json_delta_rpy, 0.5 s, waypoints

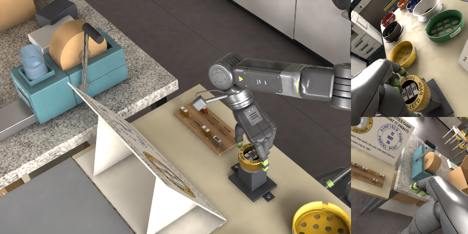R 329 -289 334, 0 0 -100, 100 0 0, 96, tips 15 -12 123, 21 106 124, 4 106 125, -13 107 122, -28 104 102. L 508 98 108, 0 1 -100, 25 -97 -1, 56, tips 15 1 124, 15 -95 125, 7 -44 74, -10 -40 66, -21 -39 60. Base. Camera 931 938 1207, -19 -68 -71, -93 36 -9

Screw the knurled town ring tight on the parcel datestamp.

{"right": {"position": {"x": -0.4, "y": 0.3, "z": 0.0}}, "left": {"position": {"x": -0.3, "y": 0.3, "z": -0.3}, "rotation": {"roll": 0.1, "pitch": 0.1, "yaw": 0.0}, "grip": 0.42, "thumb": {"thumb_x": 0.0, "thumb_y": -13.3, "thumb_z": 0.0}, "index": {"index_x": 0.0, "index_y": 12.2, "index_z": 0.0}, "middle": {"middle_x": 0.0, "middle_y": 0.0, "middle_z": 0.1}, "ring": {"ring_x": 0.0, "ring_y": 0.1, "ring_z": -0.9}, "little": {"little_x": -0.1, "little_y": -0.4, "little_z": -0.4}}}
